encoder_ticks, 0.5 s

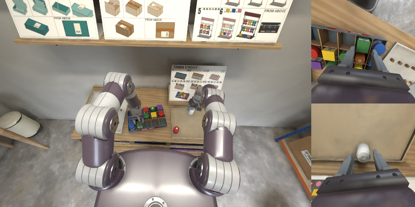R joints 11 78 16 45 1 41 -24, 566 -284 894, 0 1 -100, -22 98 1, 57. L joints -7 41 42 85 0 12 20, 414 144 937, -1 0 -100, -22 98 1, 49. Torso joints 893. Base. Camera 16 2 1757, 57 2 -82, 4 -100 0
2171,2936,2233,2563,2055,2509,1778,57,1966,2519,2527,3011,2043,2189,2281,49,893,0,0,2048

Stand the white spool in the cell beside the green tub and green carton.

2172,2932,2237,2568,2057,2499,1771,35,1965,2519,2527,3010,2043,2190,2281,49,893,0,0,2048
